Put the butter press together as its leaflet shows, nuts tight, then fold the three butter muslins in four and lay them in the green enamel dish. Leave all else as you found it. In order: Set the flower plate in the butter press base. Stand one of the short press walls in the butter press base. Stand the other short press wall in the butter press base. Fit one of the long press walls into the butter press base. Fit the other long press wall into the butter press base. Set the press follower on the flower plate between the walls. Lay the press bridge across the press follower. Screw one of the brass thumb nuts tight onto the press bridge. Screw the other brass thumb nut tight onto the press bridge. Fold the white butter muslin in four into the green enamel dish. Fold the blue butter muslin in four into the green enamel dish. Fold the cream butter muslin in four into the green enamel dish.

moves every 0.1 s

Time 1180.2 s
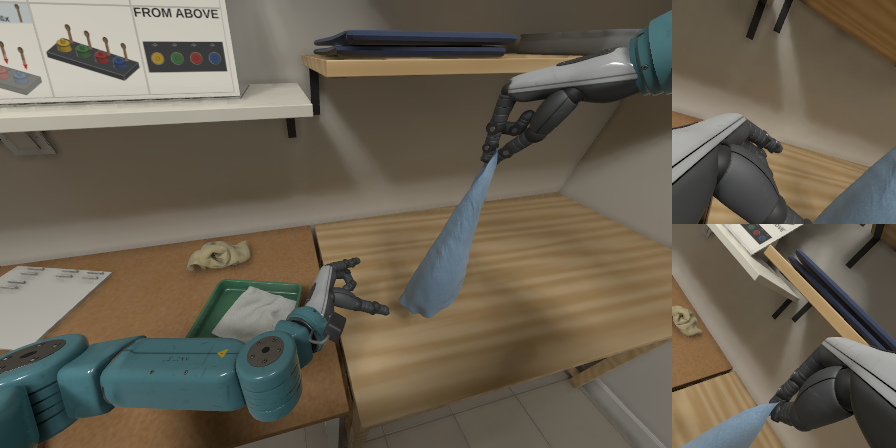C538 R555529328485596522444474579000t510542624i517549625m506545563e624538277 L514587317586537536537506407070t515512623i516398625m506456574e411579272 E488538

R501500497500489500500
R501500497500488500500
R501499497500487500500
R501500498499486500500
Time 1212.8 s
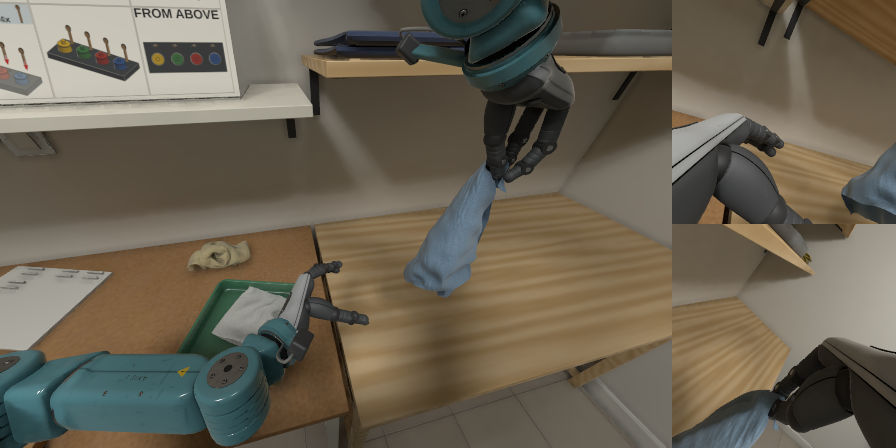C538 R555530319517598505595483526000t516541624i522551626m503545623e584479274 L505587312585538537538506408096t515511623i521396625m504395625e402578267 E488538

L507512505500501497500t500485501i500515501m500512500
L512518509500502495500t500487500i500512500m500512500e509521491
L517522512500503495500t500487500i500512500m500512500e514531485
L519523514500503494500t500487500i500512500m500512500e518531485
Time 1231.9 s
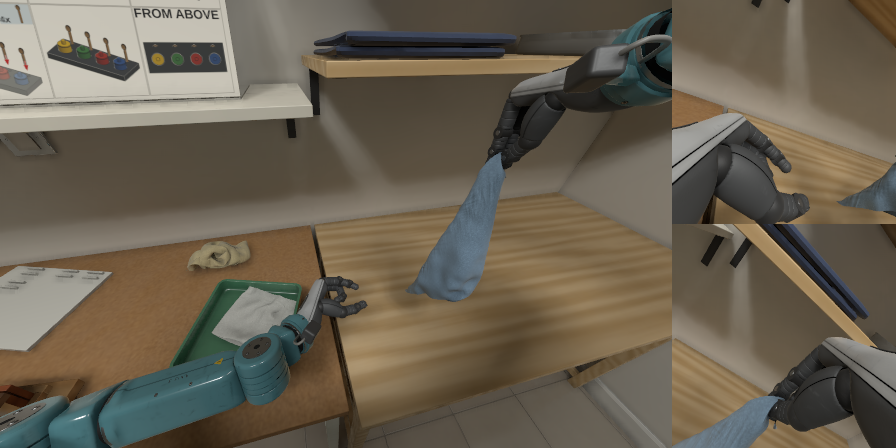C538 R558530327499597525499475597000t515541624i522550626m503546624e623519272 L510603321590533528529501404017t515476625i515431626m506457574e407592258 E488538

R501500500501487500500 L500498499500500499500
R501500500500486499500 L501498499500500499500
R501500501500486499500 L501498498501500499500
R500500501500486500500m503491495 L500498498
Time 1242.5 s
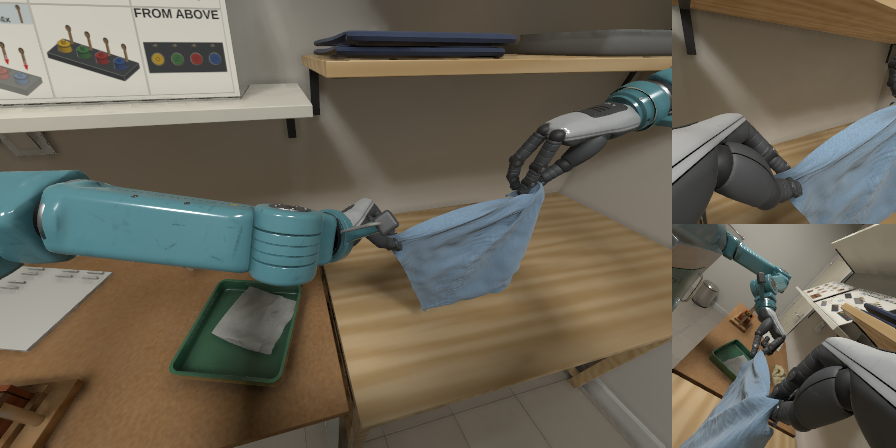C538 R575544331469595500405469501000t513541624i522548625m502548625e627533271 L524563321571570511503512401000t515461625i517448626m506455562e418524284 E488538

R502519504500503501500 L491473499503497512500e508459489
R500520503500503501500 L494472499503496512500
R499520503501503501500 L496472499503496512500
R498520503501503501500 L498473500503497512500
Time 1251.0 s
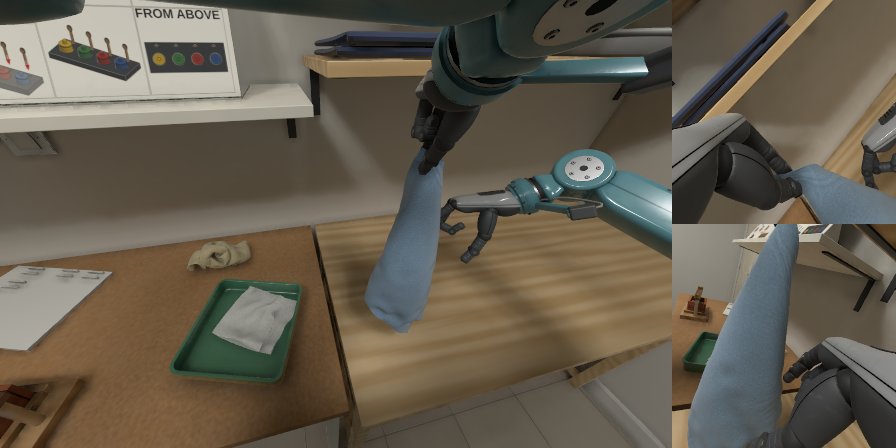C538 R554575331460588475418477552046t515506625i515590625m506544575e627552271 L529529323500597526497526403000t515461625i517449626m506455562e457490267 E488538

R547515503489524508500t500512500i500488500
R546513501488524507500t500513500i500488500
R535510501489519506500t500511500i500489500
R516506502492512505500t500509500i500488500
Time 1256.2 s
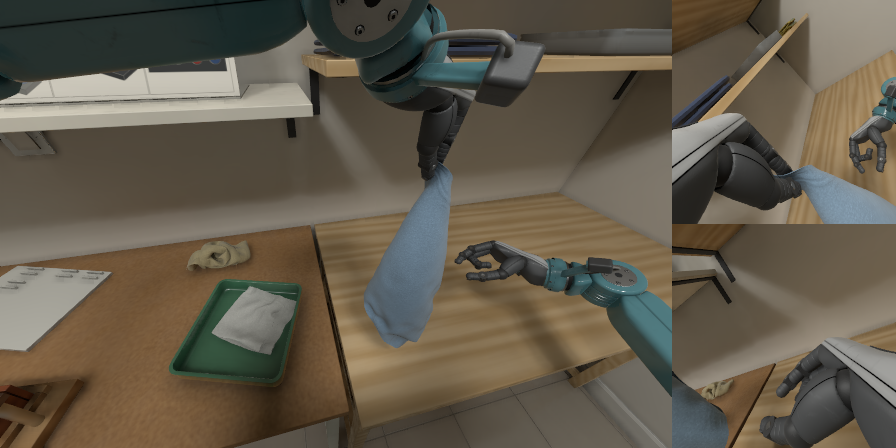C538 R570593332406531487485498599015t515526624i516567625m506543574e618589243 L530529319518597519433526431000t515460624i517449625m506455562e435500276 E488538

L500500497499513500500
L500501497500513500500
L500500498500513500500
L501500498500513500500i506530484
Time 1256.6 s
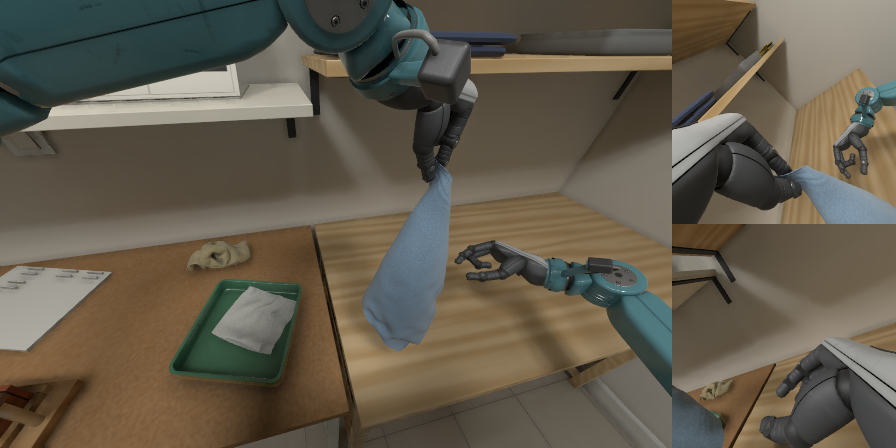C538 R570593332406531487485498599015t515526624i516567625m506543574e618589243 L531529317521597515421526445000t514460624i517449625m506455562e433505279 E488538

L501500498500513500500
L501501497500513500500
L500501497500512500500
L500501498500512500500
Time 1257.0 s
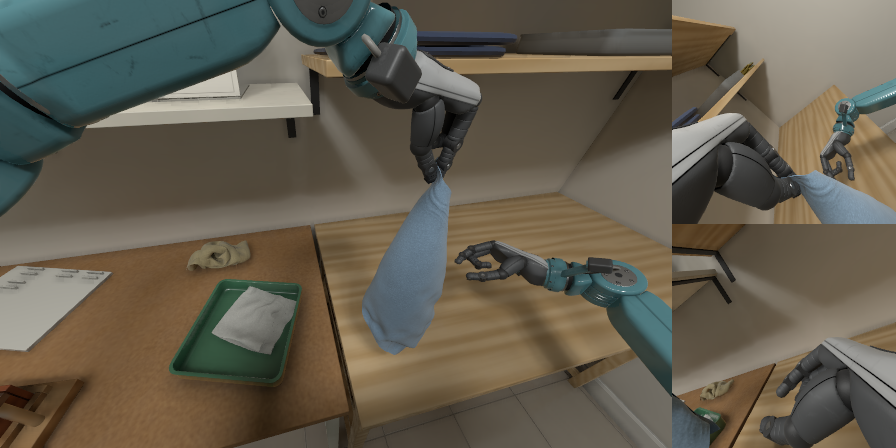C538 R570593332406531487485498599015t515526624i516567625m506543574e618589243 L531530316523597511412526461000t514460624i517452625m506455562e432511282 E488538

L501500498499513500500t505469486i506528484
L501500497499513500500
L501501497500513500500e506508504
L500501498500513500500t506469485
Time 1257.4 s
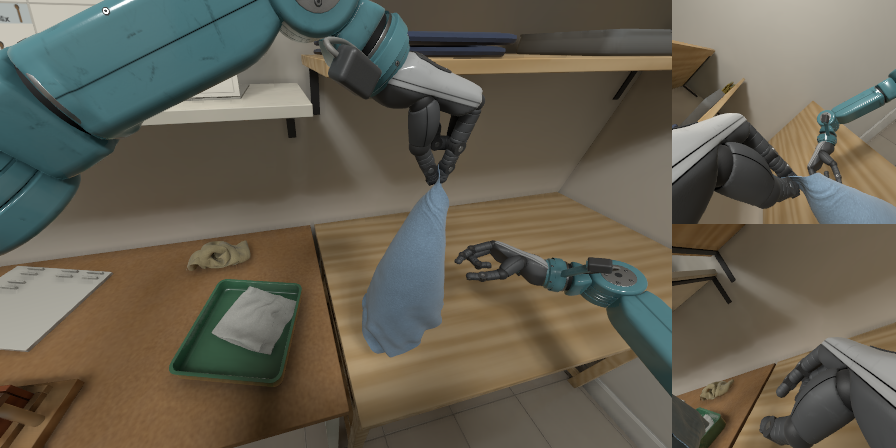C538 R570593332406531487485498599015t515526624i516567625m506543574e618589243 L531530315525597506406526479000t513459624i517451625m506455562e434516284 E488538

Re500500501 L500500498500512500500e506504502
L501500498500511500500e505500499
L501501498500510500500
Re500501500 L501500498500509500500e505500500
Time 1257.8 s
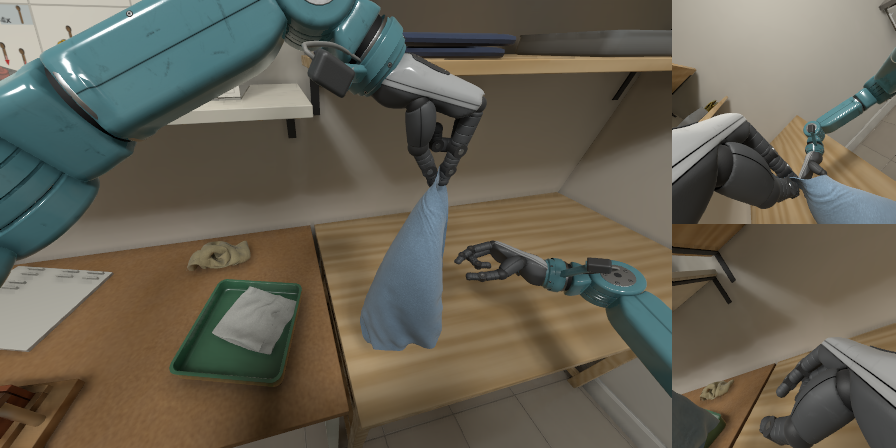C538 R570593332406531487485498599015t515526624i516567625m506543574e618589243 L532530314526597502404526494000t512459624i517451625m506455562e436517285 E488538

L500500499500507500500
L500500499500506500500e504497499
L501500499500505500500
L500500499500503500500
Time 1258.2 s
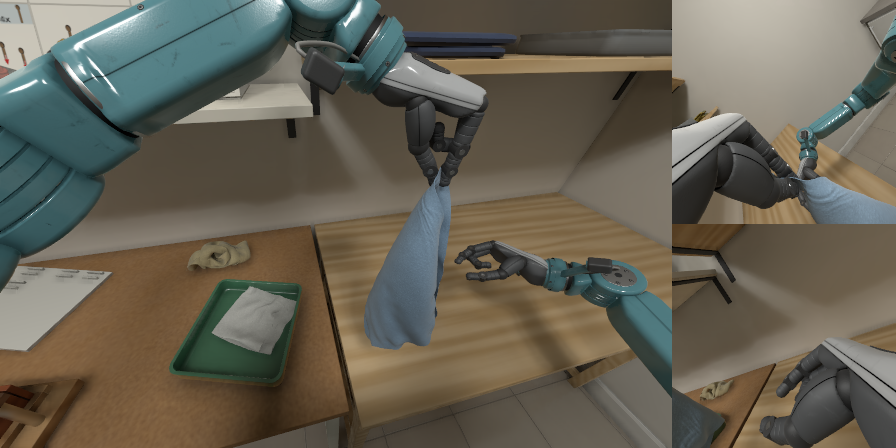C538 R570593332406531487485498599015t515526624i516567625m506543574e618589243 L532530313526597499403526502000t512459624i517451625m506455562e438516285 E488538

Le501498500
hold
hold
hold
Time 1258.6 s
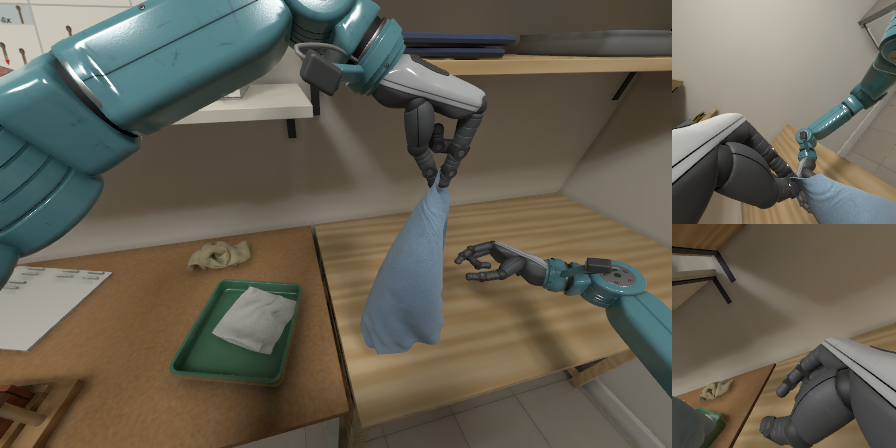C538 R570593332406531487485498599015t515526624i516567625m506543574e617589243 L532530313526597499403526503000t512459624i517451625m506455562e438516285 E488538

hold
hold
hold
hold
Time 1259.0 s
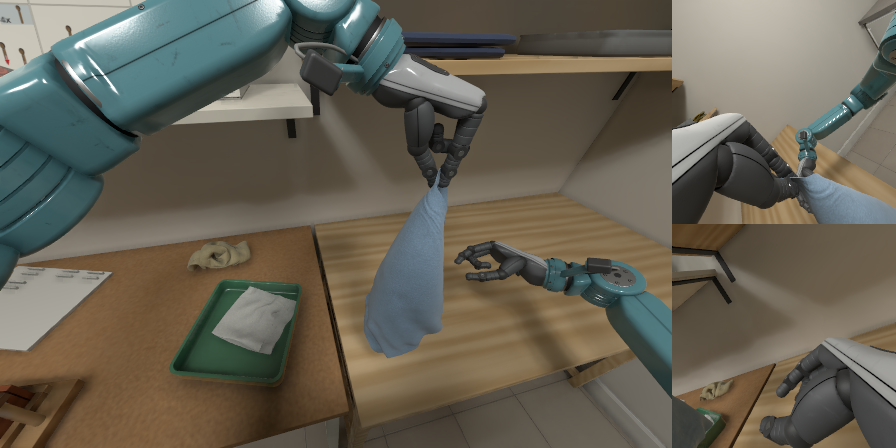C538 R570593332406531487485498599015t515526624i516567625m506543574e617589243 L532530313526597499403526503000t512459624i517451625m506455562e438516285 E488538

hold
hold
hold
hold
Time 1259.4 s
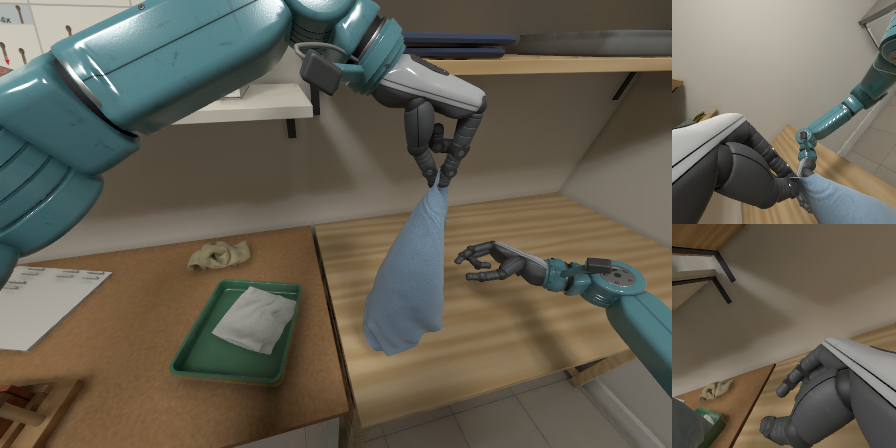C538 R570593332406531487485498599015t515526624i516567625m506543574e618589243 L532530313526597499403526503000t512459624i517451625m506455562e438516285 E488538

hold
hold
hold
hold
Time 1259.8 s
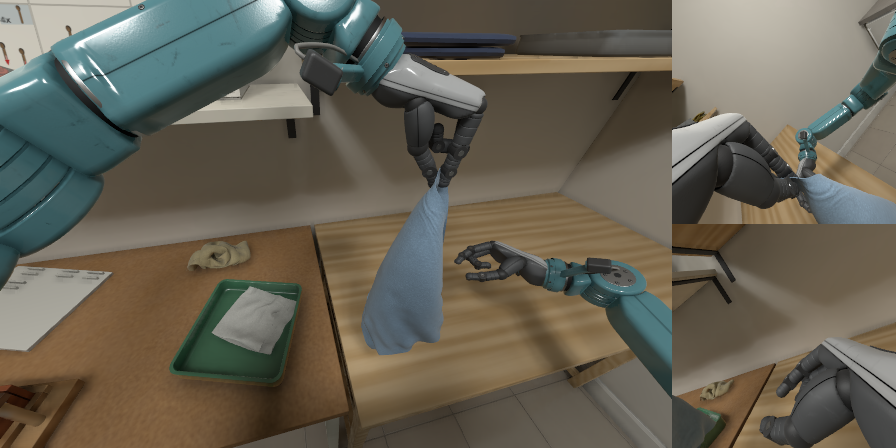C538 R570593332406531487485498599015t515526624i516567625m506543574e618589243 L532530313526597499403526503000t512459624i517451625m506455562e438516285 E488538

hold
hold
hold
hold
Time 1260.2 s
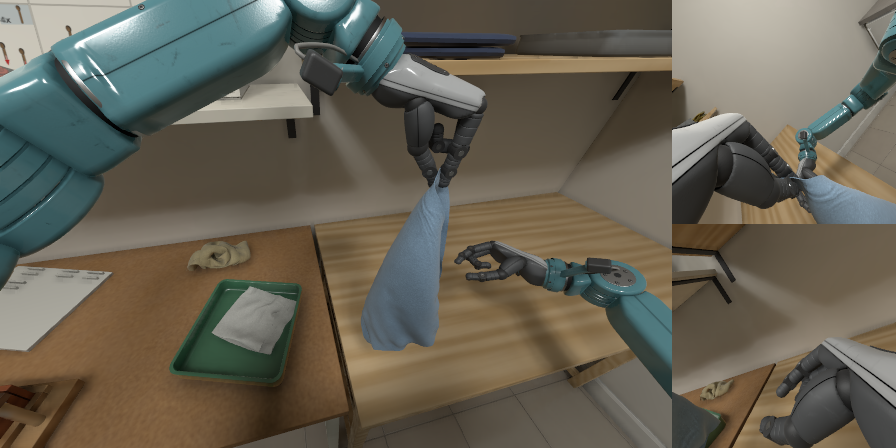C538 R570593332406531487485498599015t515526624i516567625m506543574e618589243 L532530313526597499403526503000t512459624i517451625m506455562e438516285 E488538

hold
hold
hold
hold
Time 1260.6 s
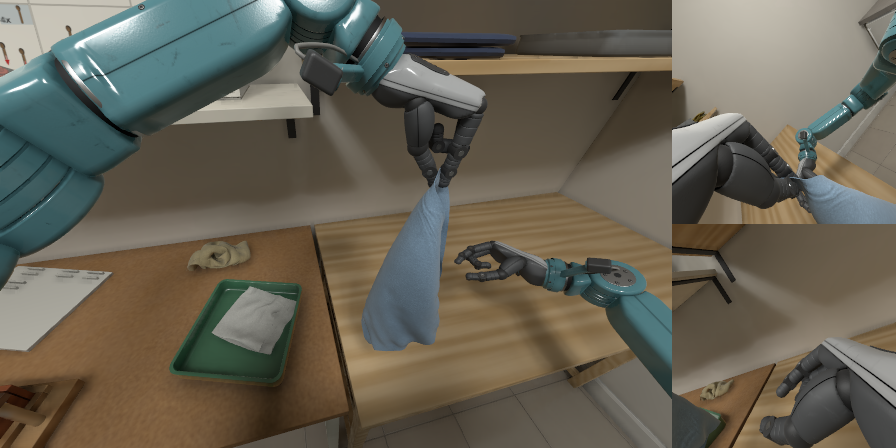C538 R570593332406531487485498599015t515526624i516567625m506543574e618589243 L532530313526597499403526503000t512459624i517451625m506455562e438516285 E488538

hold
hold
hold
hold
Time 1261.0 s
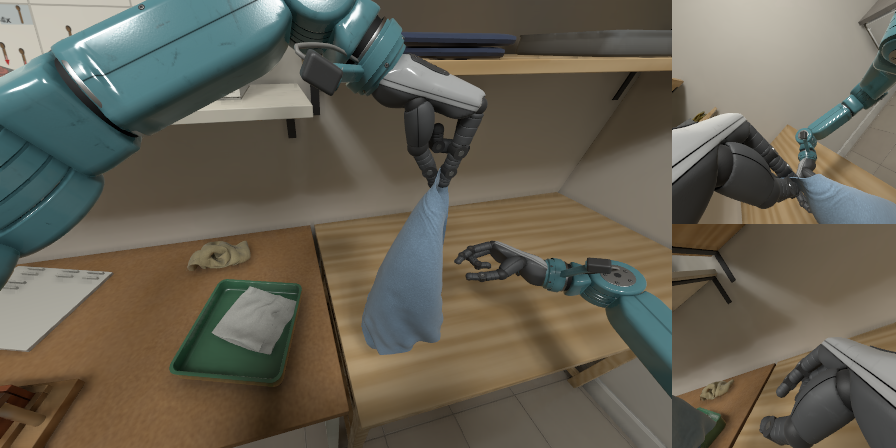C538 R570593332406531487485498599015t515526624i516567625m506543574e618589243 L532530313526597499403526503000t512459624i517451625m506455562e438516285 E488538

hold
hold
hold
hold
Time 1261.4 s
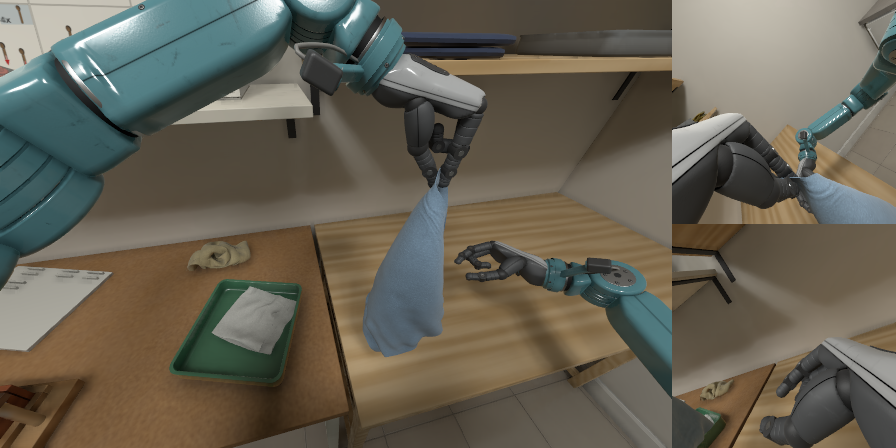C538 R570593332406531487485498599015t515526624i516567625m506543574e618589243 L532530313526597499403526503000t512459624i517451625m506455562e438516285 E488538

hold
hold
hold
hold
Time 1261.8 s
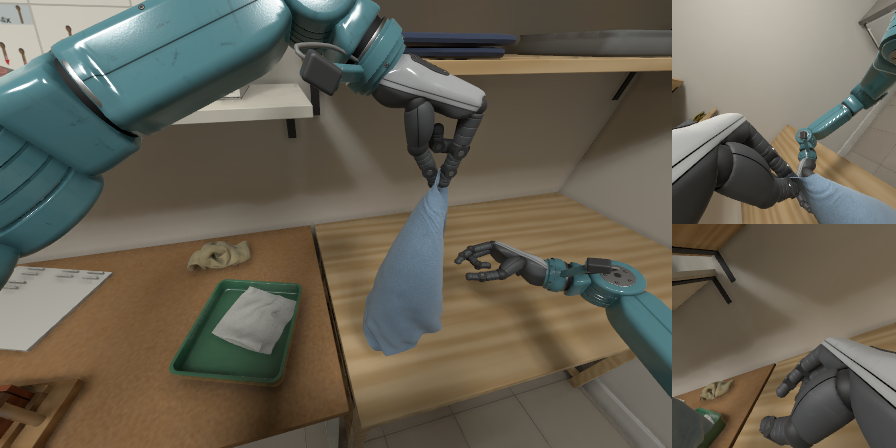C538 R570593332406531487485498599015t515526624i516567625m506543574e618589243 L532530313526597499403526503000t512459624i517451625m506455562e438516285 E488538

hold
hold
hold
hold
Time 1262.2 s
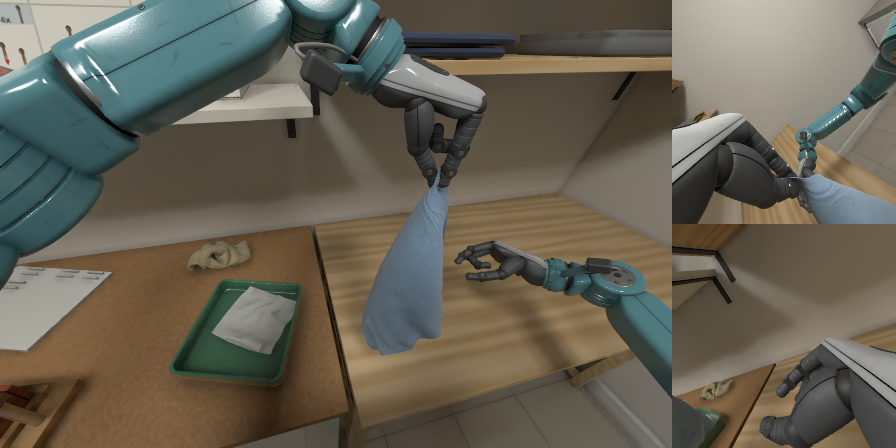C538 R570593332406531487485498599015t515526624i516567625m506543574e618589243 L532530313526597499403526503000t512459624i517451625m506455562e438516285 E488538

hold
hold
hold
hold
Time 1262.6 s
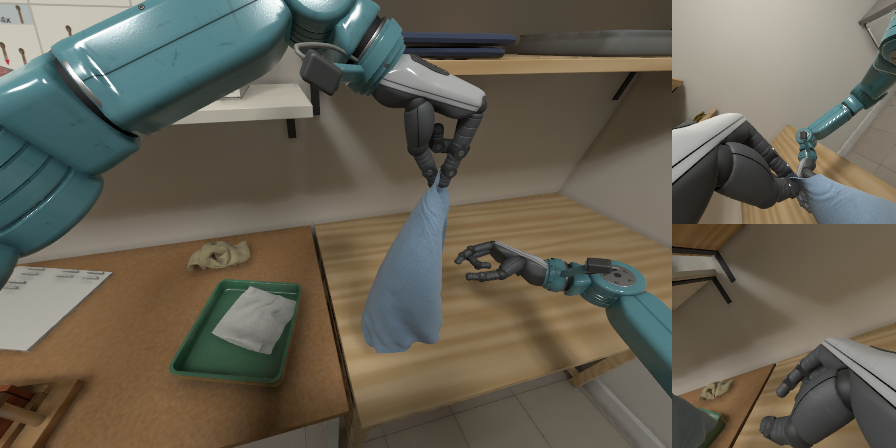C538 R570593332406531487485498599015t515526624i516567625m506543574e618589243 L532530313526597499403526503000t512459624i517451625m506455562e438516285 E488538

hold
hold
hold
hold
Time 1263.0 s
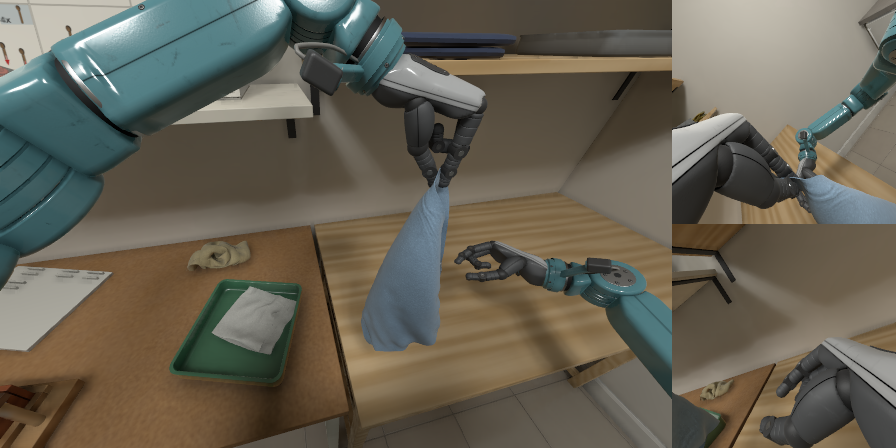C538 R570593332406531487485498599015t515526624i516567625m506543574e618589243 L532530313526597499403526503000t512459624i517451625m506455562e438516285 E488538

hold
hold
hold
R499500496500502501500
R497501491500504502500
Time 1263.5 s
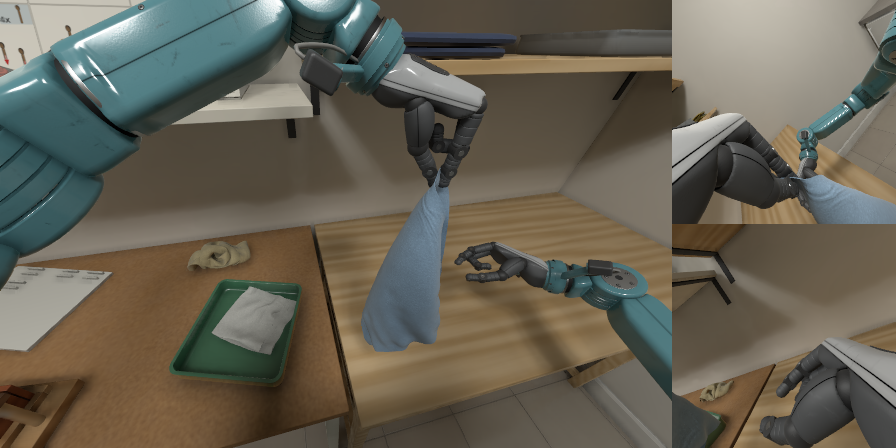C538 R570593331405530488487498599015t515526624i516567625m506543574e617589242 L532530313526597499403526502000t512459624i517451625m506455562e438516285 E488538

R496501485500507503500e497504474 L500500500
R495502481500509503500
R494502479500510504500
R493501478500511504500
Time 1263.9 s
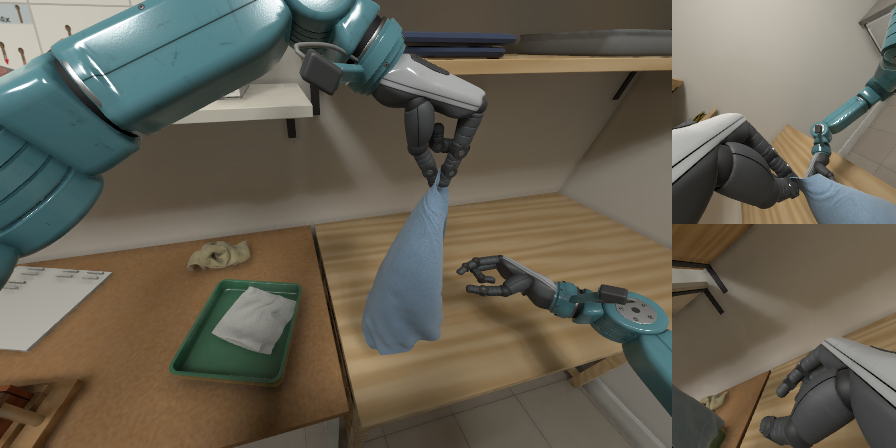C538 R568594323403525501501498600015t515526624i516567625m506543574e615591229 L532530313526597499403526503000t512459624i517451625m506455562e438516285 E488538

R493501478500511504500
R494502478500511504500
R494502478500510505500
R493502478500510505500
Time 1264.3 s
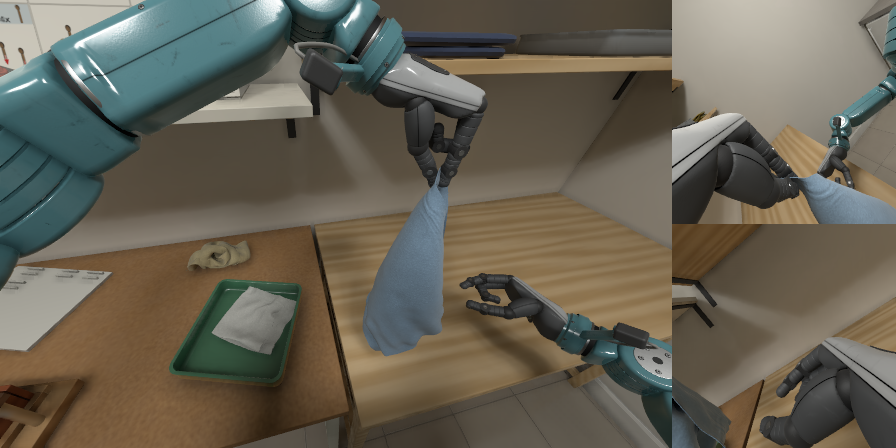C538 R565594314403519517517499599015t515526624i516567625m506543574e607593212 L532530313526597499403526503000t512459624i517451625m506455562e438516285 E488538

R493501478500510504500
R494501479500510504500
R495501484500508503500
R496501489500506502500
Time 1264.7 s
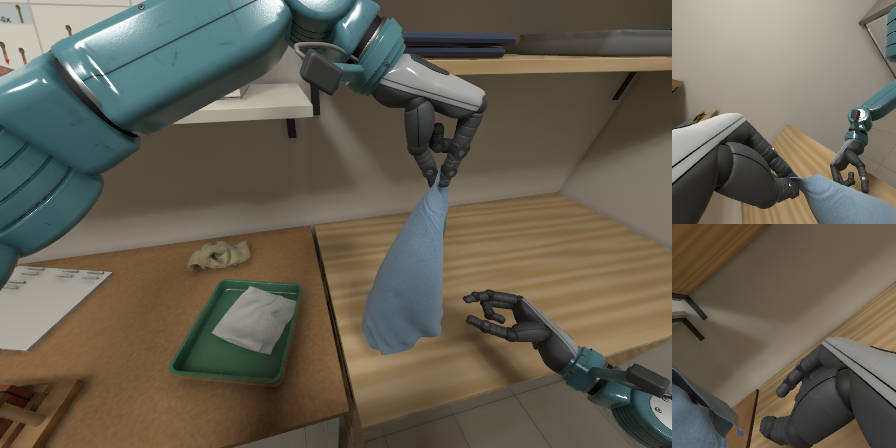C538 R563594307406515530531500595015t515526624i516567625m506543574e597593198 L532530313526597499403526503000t512459624i517451625m506455562e438516285 E488538

hold
R499501498
hold
R500500500
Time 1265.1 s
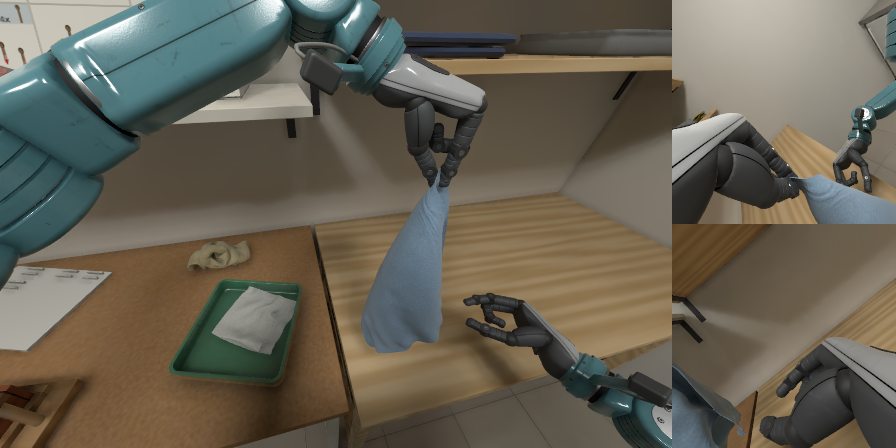C538 R562594306406514532532500595015t515526624i516567625m506543574e594593196 L532530313526597499403526502000t512459624i517451625m506455562e438516285 E488538

hold
hold
hold
hold
hold
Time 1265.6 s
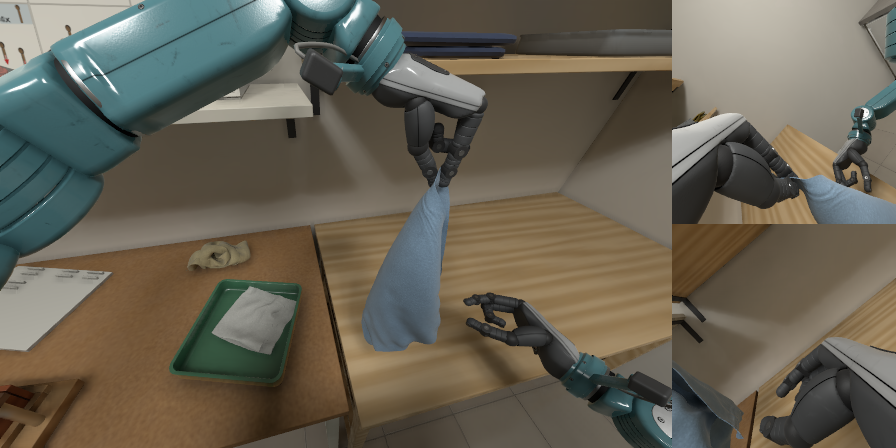C538 R562594306406514532532500595015t515526624i516567625m506543574e594593196 L532530313526597499403526502000t512459624i517451625m506455562e438516285 E488538

R496500499500501501500
R492500498500502501500
R488500497501504502500
R484500496501506503500e487499489
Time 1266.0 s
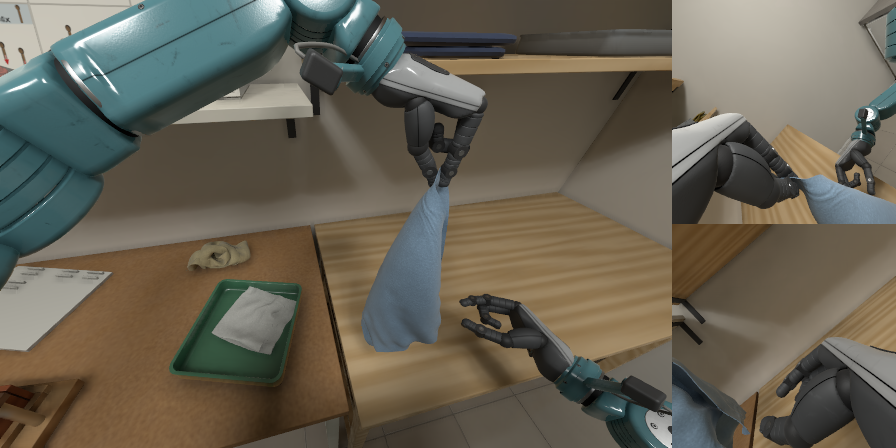C538 R559594305407512535535500594015t515526624i516567625m506543574e592593194 L532530313526597499403526502000t512459624i517451625m506455562e438516285 E488538

R483499496501506503500e492495489
R484499496501506502500e496493490
R485500497501505502500e499494493
R486501498501504502500e500496496
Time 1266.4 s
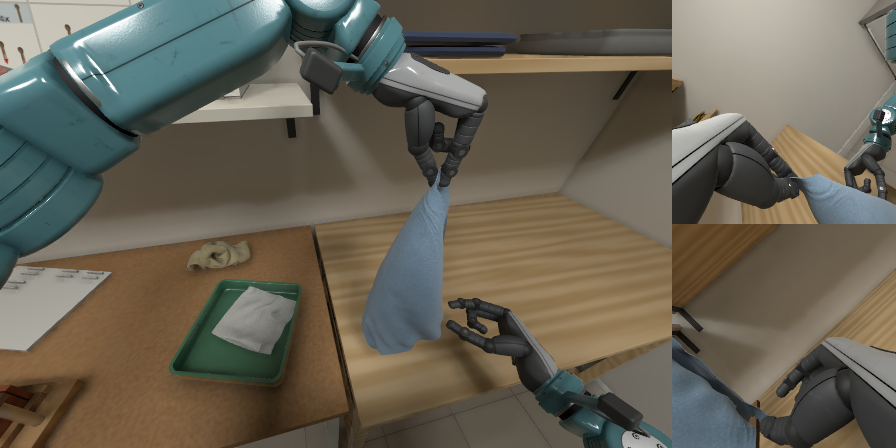C538 R553594304410508543543500590015t515526624i516567625m506543574e589590190 L532530313526597499403526502000t512459624i517451625m506455562e438516285 E488538

R486500502e506498502
R487500506500501501500e512500509
R487500510e515504515
R487500512e505511515
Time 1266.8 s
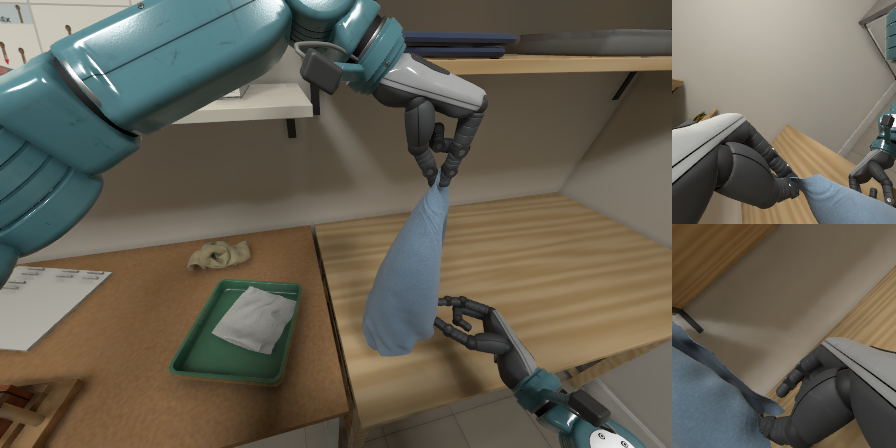C538 R547594307411507545545501589015t515526624i516567625m506543574e593591193 L532530313526597499403526503000t512459624i517451625m506455562e438516285 E488538

R490499511
R494499508
R497500504
hold
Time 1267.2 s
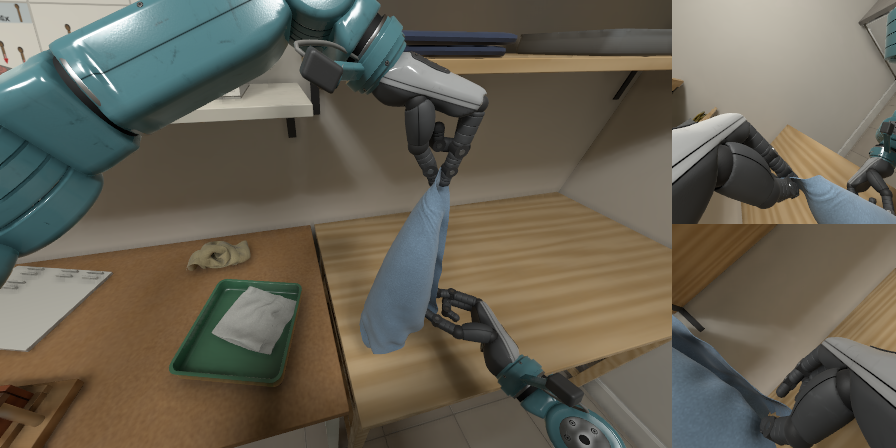C538 R544593310411507545545501589015t515526624i516567625m506543574e589596196 L532530313526597499403526502000t512459624i517451625m506455562e438516285 E488538

hold
hold
hold
hold
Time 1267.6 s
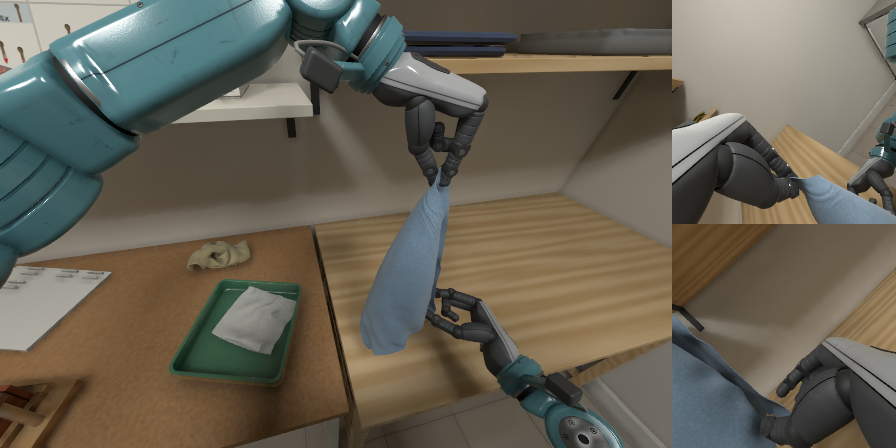C538 R544593310411507545545501589015t515526624i516567625m506543574e589596196 L532530313526597499403526503000t512459624i517451625m506455562e438516285 E488538

hold
hold
hold
hold
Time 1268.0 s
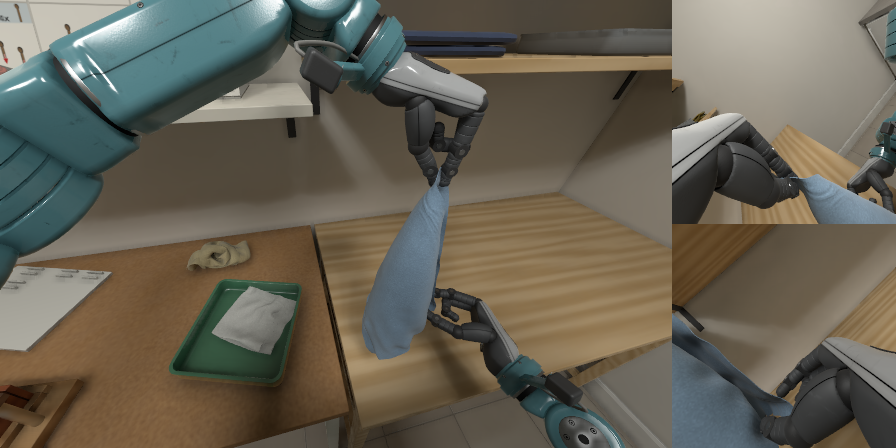C538 R544593310411507545545501589015t515526624i516567625m506543574e589596196 L532530313526597499403526502000t512459624i517451625m506455562e438516285 E488538

hold
hold
hold
hold
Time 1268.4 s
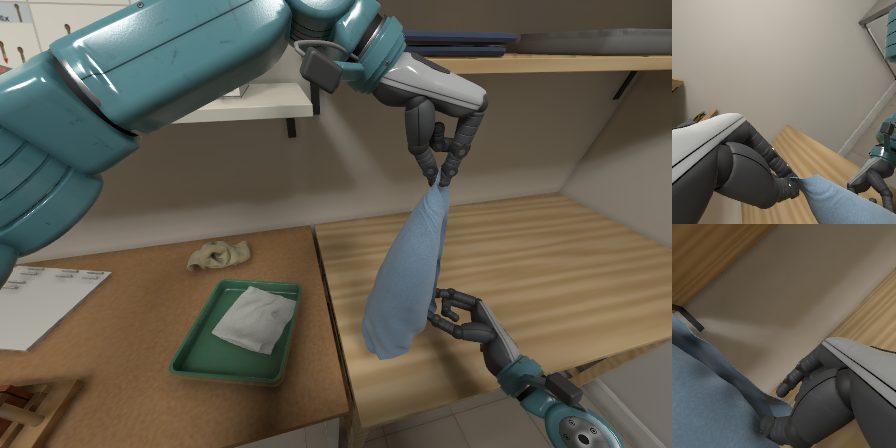C538 R544593310411507545545501589015t515526624i516567625m506543574e589596196 L532530313526597499403526502000t512459624i517451625m506455562e438516285 E488538

hold
hold
hold
hold
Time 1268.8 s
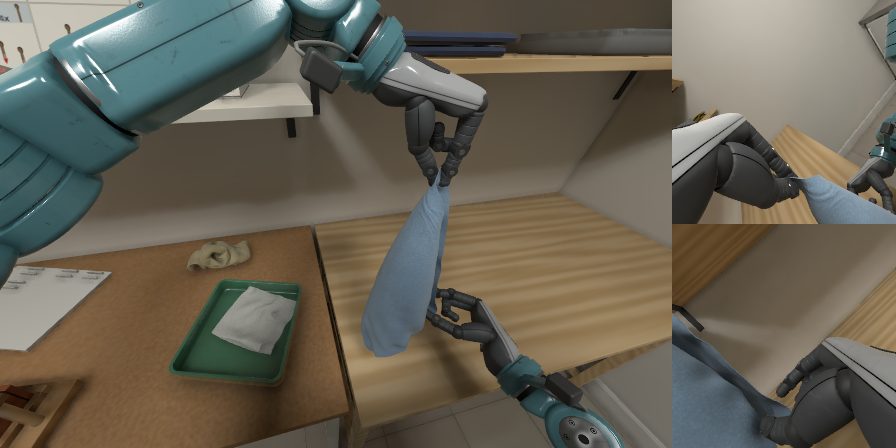C538 R544593310411507545545501589015t515526624i516567625m506543574e589596196 L532530313526597499403526502000t512459624i517451625m506455562e438516285 E488538

hold
hold
hold
hold
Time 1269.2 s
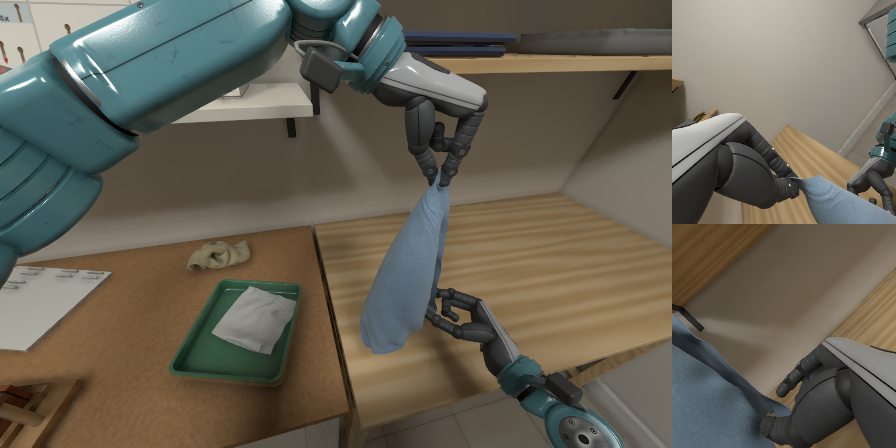C538 R544593310411507545545501589015t515526624i516567625m506543574e589596196 L532530313526597499403526502000t512459624i517451625m506455562e438516285 E488538

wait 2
Rt500504500i500497500
hold
Rt500504500i500497500
Rt500504500i500497500
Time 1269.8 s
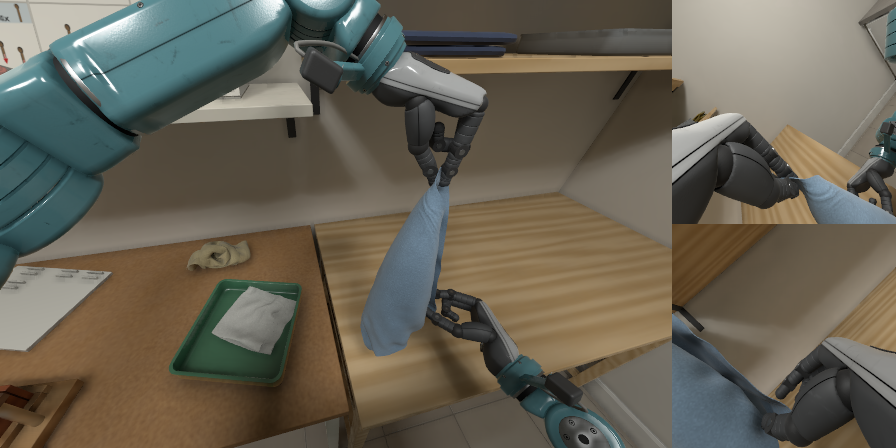C538 R544593310411507545545501589009t515530624i516565625m506543574e589596196 L532530313526597499403526503000t512459624i517451625m506455562e438516285 E488538

Ri500497500
Rt500503500i500496500
Rt500504500i500496500
Ri500496500
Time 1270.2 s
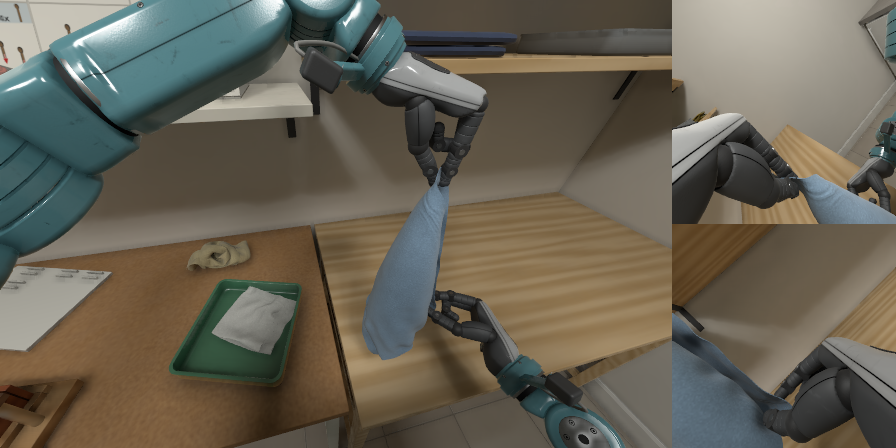C538 R544593310411507545545501589003t515534624i516560625m506543574e589596196 L532530313526597499403526503000t512459624i517451625m506455562e438516285 E488538

Rt500504500i500496500
Rt499504500i500496500
Ri500496500
Rt500504500i501496500
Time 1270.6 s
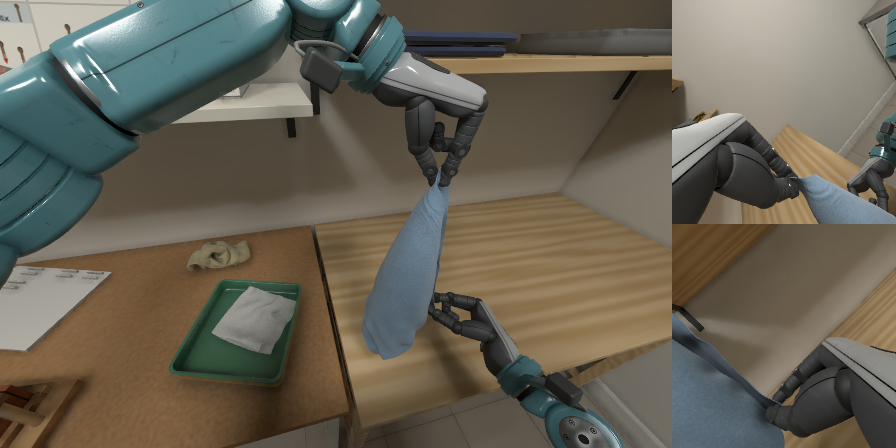C538 R544593310411507545545501589000t515538624i516556625m506543574e589596196 L532530313526597499403526503000t512459624i517451625m506455562e438516285 E488538

Rt500504500i500495500
Rt500504500 Li506529484
Rt500505500i501495499
Rt500507499i501493498
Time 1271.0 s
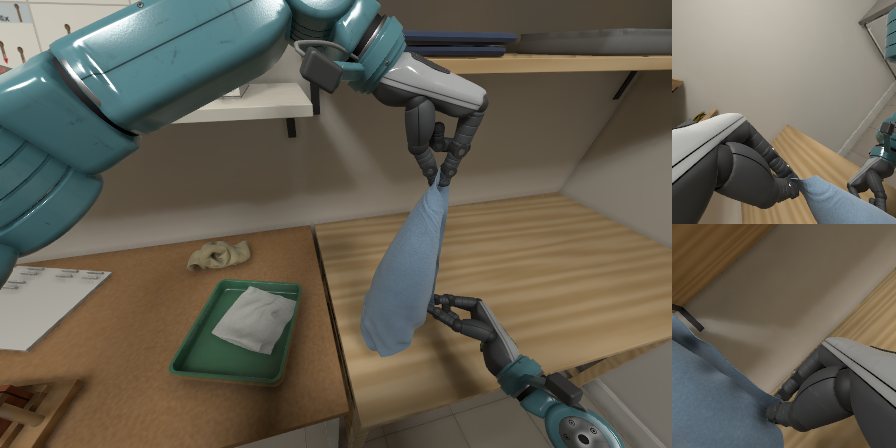C538 R544593310411507545545501589000t515540625i516554626m506543574e589596196 L532530313526597499403526503000t512459624i517452625m506455562e438516285 E488538

Rt500507499 Lt507468485i506529483
Rt501510496i502489496m500500499
Rt502521491i504477491m500500497
Rt504531485i506468484
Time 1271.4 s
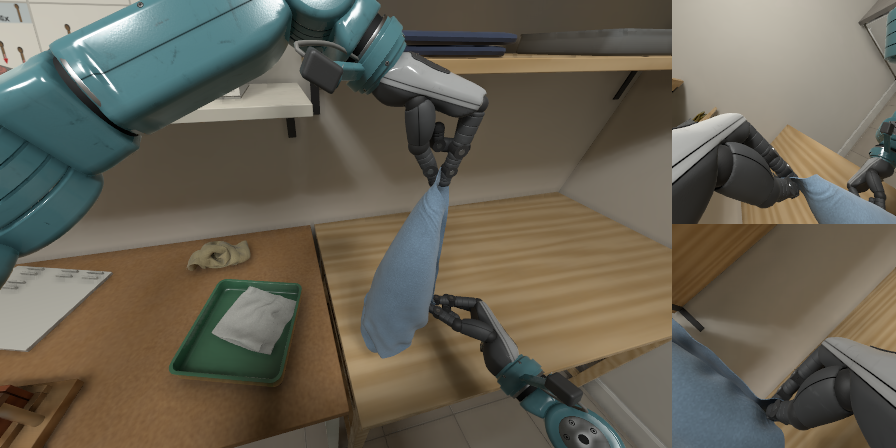C538 R544593310411507545545501589000t515541625i517552626m506544572e589596196 L532530313526597499403526503000t512459624i517451625m506455562e438516285 E488538

Rt504531484i506469483m500500497
Rt505532485i506471484m500500497
Rm500500497
Rm500500497
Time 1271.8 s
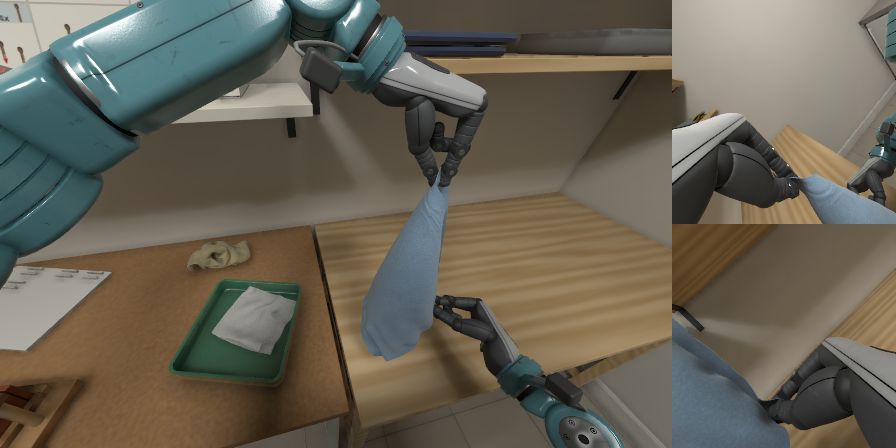C538 R544593310411507545545500589000t513542624i517551625m506544569e589596196 L532530313526597499403526503000t512459624i517451625m506455562e438516285 E488538

Rm500500497
Ri506470484m500500497
Rm500500497
Rm500500497
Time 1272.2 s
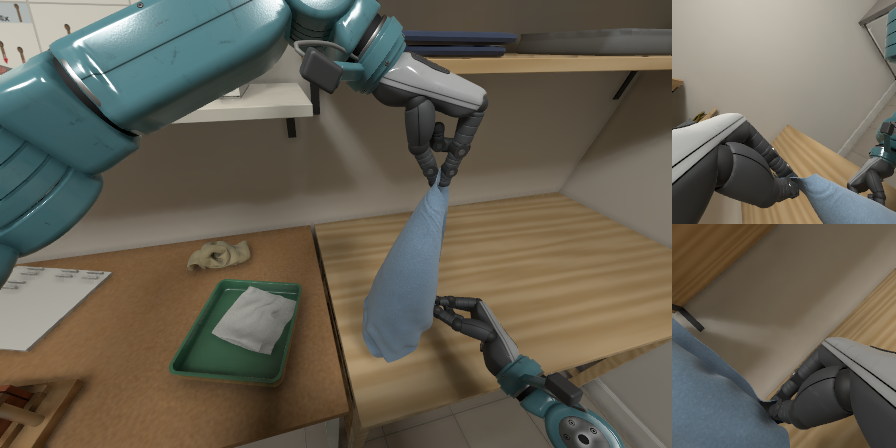C538 R544593310411507545545500589000t513542625i517551625m506544565e589596196 L532530313526597499403526503000t512459624i517451625m506455562e438516285 E488538

Rm500501498
Rm500501498
Rm500501499
hold
